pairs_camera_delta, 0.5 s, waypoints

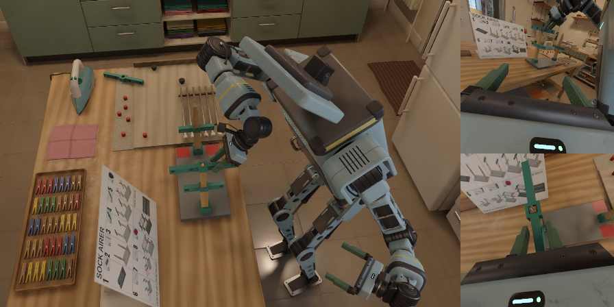R -50 37 1431, -65 56 51, -14 -75 65, 34. L 328 329 1307, -83 -43 36, 55 -62 55, 110. Base. Camera 1384, 2 -65 -76

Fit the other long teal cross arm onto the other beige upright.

R: position x=-14 y=-67 z=+9 rotation rx=+0.0 ry=-0.1 rz=+0.1 | L: position x=+0 y=+0 z=+0 | base forward=+0 left=+0 turn_left=+0.0
